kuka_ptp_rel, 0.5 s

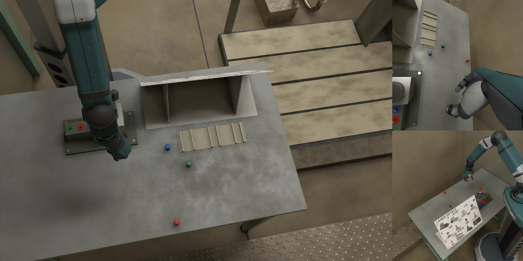R joints 57 45 102 23 -48, 318 -424 250, -52 -2 -85, 84 -20 -50, 23, tips 15 21 124, 15 73 125, 6 44 74. Torso joints 921. Base. Camera 605 -679 1296, -7 36 -93, 93 37 8

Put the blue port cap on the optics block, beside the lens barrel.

PTP_REL {A1 -8.01, A2 8.76, A3 -9.66, A4 12.97, A5 -30.95}
GRIP(23.1)
